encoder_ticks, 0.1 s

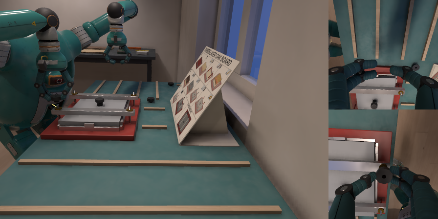R joints 101 87 -47 137 111 -98 -131, 351 -225 933, 0 0 -100, -88 -47 0, 25, tips 0 -21 144, 12 21 146, -12 21 146. L joints 150 80 -95 132 -59 83 101, 356 163 981, 0 0 -100, 93 38 1, 23, tips 0 21 130, 12 -19 130, -12 -19 131. Torso joints 367. Base. Camera 927 -777 1178, -31 88 -36, 94 34 4
3192,3041,1513,3611,3309,936,561,25,0,-21,144,12,21,146,-12,21,146,3757,2958,971,3548,1375,2997,3196,23,0,21,130,12,-19,130,-12,-19,131,367,0,0,2048

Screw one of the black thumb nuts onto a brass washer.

3197,3041,1492,3610,3298,952,455,10,0,4,133,12,-1,138,-12,1,139,3760,2958,972,3548,1377,2999,3196,23,0,21,129,12,-19,130,-12,-20,131,366,0,0,2048
